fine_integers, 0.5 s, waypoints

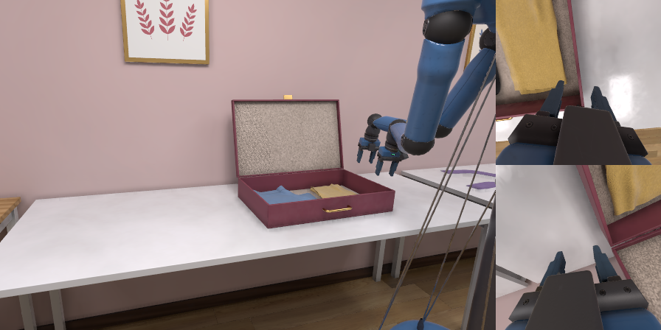R 607 -305 165, 23 -13 -96, 59 80 3, 55. L 410 -160 166, 24 -13 -96, -59 -80 -4, 54. Base. Camera -354 1247 566, 76 -60 -25, -62 -79 2
60677,-30468,16534,9056,27283,-758,5534,41049,-16031,16598,29081,-9680,4195,5407,0,0,0

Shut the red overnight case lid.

60691,-30492,16506,9056,27285,-756,5534,41063,-16064,16581,29083,-9682,4192,5406,2320,4134,-2425
